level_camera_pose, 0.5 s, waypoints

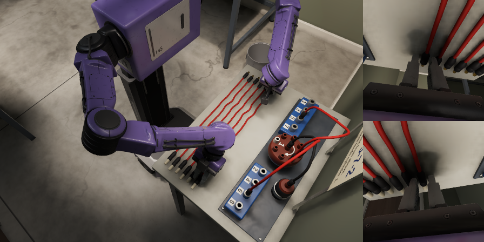R 33 837 260, -27 91 -32, 76 0 -65, 21. L 353 837 635, 26 91 33, -77 -1 64, 21. Base. Camera 867, -4 86 51, 100 4 0
R508709315473591468576500435021 L588709409526591533423499564021 B500500500

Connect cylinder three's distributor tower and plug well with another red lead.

R508713314473591468576500435021 L589713410526591533423499564021
